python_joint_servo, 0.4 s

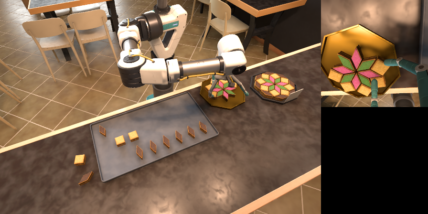R joints 107 22 -91 92 -70 87 23, 475 70 49, -16 15 -98, -68 -73 0, 121, tips 0 -138 177, 27 15 200, -27 16 200. Torso joints 240. Base. Camera 950 -452 721, -59 26 -77, 44 90 -4
arm.servo_j([1.868, 0.384, -1.585, 1.605, -1.225, 1.524, 0.405])
arm.gripper.move(0.121)
arm.move_thumb(0.000, -0.138, 0.177)
arm.move_index(0.027, 0.015, 0.200)
arm.move_middle(-0.027, 0.016, 0.200)
torso.move(0.240)
base.move(0.000, 0.000, 0.000)

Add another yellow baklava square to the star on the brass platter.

arm.servo_j([1.902, 0.536, -1.554, 1.670, -1.221, 1.625, 0.225])
arm.move_thumb(0.000, -0.137, 0.178)
arm.move_index(0.026, 0.015, 0.200)
